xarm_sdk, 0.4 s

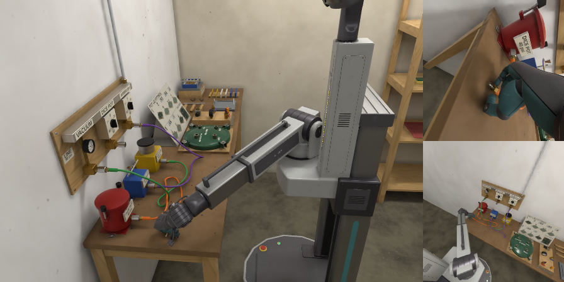R 574 370 1, -11 -38 -92, 96 -29 1, 9, tips 18 28 104, 17 68 105, 6 36 86, -8 31 78, -18 32 70. Base. Camera 216 1264 925, 16 -86 -48, -99 -15 -6
arm.set_servo_cartesian([574.2, 370.2, 0.7, 179.6, 23.5, 73.1])
arm.set_gripper_position(80)
arm.move_thumb(17.6, 28.0, 103.6)
arm.move_index(17.5, 67.7, 105.2)
arm.move_middle(6.3, 35.8, 86.4)
arm.move_ring(-8.5, 31.0, 78.2)
arm.move_little(-18.2, 32.1, 70.4)
base.move(0.0, 0.0, 0.0)

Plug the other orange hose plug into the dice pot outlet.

arm.set_servo_cartesian([573.7, 367.8, 14.1, 179.9, 17.7, 76.6])
arm.move_thumb(17.4, 28.7, 104.0)
arm.move_index(17.3, 67.5, 105.1)
arm.move_middle(6.2, 35.9, 86.6)
arm.move_ring(-8.3, 31.1, 77.5)
arm.move_little(-18.0, 32.8, 70.4)
base.move(0.1, 0.0, 0.0)
